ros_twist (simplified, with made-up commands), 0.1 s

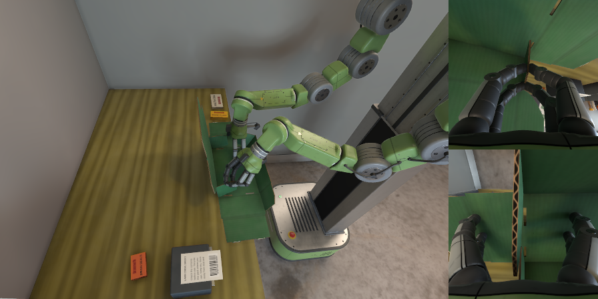R 503 -123 791, 2 -1 -100, -4 100 -1, 126, tips 18 -78 144, 18 82 142, -18 81 142, -18 -77 144. L 562 105 860, 57 21 -80, -36 93 -1, 0, tips 18 13 145, 18 0 145, -18 -2 145, -18 7 145. Base. Camera 679 528 1546, -13 -64 -76, -99 12 7

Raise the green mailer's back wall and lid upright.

right_twist: {linear: {x: 0.000, y: 0.000, z: 0.000}, angular: {x: 0.00, y: 0.00, z: 0.00}}
right_gripper: {position: 0.126}
right_thumb: {thumb_x: 0.000, thumb_y: 0.017, thumb_z: -0.004}
right_index: {index_x: 0.000, index_y: 0.000, index_z: 0.000}
right_middle: {middle_x: 0.000, middle_y: -0.009, middle_z: 0.006}
right_ring: {ring_x: 0.000, ring_y: 0.016, ring_z: 0.008}
left_twist: {linear: {x: -0.009, y: 0.003, z: -0.012}, angular: {x: 0.00, y: 0.00, z: 0.00}}
left_gripper: {position: 0.000}
left_thumb: {thumb_x: 0.000, thumb_y: 0.000, thumb_z: 0.000}
left_index: {index_x: 0.000, index_y: 0.000, index_z: 0.000}
left_middle: {middle_x: 0.000, middle_y: 0.000, middle_z: 0.000}
left_ring: {ring_x: 0.000, ring_y: 0.000, ring_z: 0.000}
cmd_vel: {linear: {x: 0.000, y: 0.000}, angular: {z: 0.00}}
